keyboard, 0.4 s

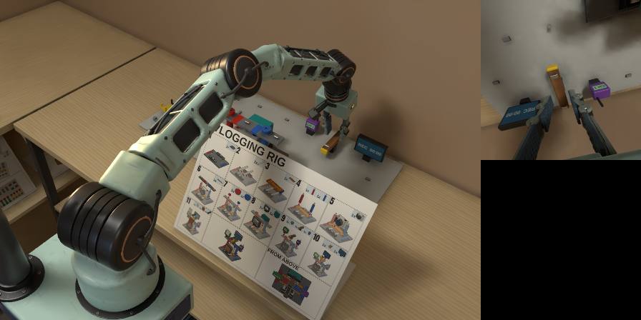R 324 830 1016, 21 94 27, -80 0 60, 36. Base. Camera 912, 3 69 73, 100 -5 0

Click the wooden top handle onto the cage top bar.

> f21
